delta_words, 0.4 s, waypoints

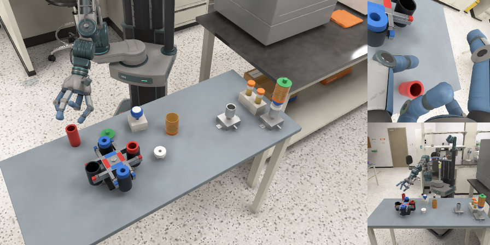R -384 881 841, -14 65 -75, -98 0 19, 55, tips 0 -37 157, 93 0 158, 0 37 158, 24 0 99. Base. Camera 1055, 3 73 69, 100 -4 0

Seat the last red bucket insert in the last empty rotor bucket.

R left 18 down 32 away 20 tipaway 0 open 1t500499500i500500500m500500500r500500500 B501500500
